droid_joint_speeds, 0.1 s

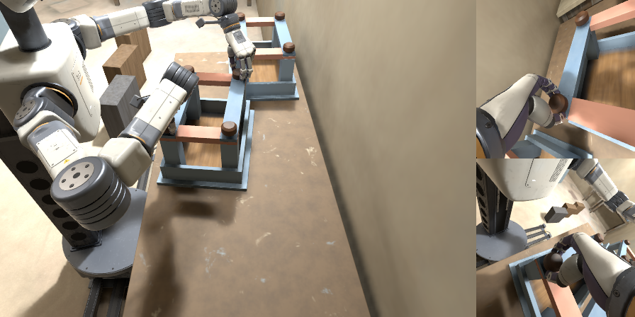R joints 115 65 -103 125 134 -70 -55, 347 -166 217, -1 0 -100, -34 94 0, 39, tips 15 20 124, 24 74 125, 6 74 125, -10 41 58, -22 41 53. L joints 87 29 -71 81 95 -72 -18, 613 49 217, 0 0 -100, -38 93 0, 39, tips 15 -20 124, 24 -74 125, 6 -73 125, -10 -41 58, -21 -40 53. Torso joints 550. Camera 380 -898 821, 16 67 -73, 97 -24 -1

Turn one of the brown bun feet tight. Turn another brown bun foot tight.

[0.28, 0.41, -0.10, 0.58, -0.97, 0.60, 2.09, 0.75, 0.000, 0.000, 0.000, 0.000, 0.000, 0.000, 0.000, 0.000, 0.000, 0.000, 0.000, 0.000, 0.000, 0.000, 0.000, 0.00, -0.51, 0.23, -1.05, 0.63, -0.98, -2.09, 0.75, 0.000, 0.000, 0.000, 0.000, 0.000, 0.000, 0.000, 0.000, 0.000, 0.000, 0.000, 0.000, -0.002, -0.005, -0.009, 0.000]
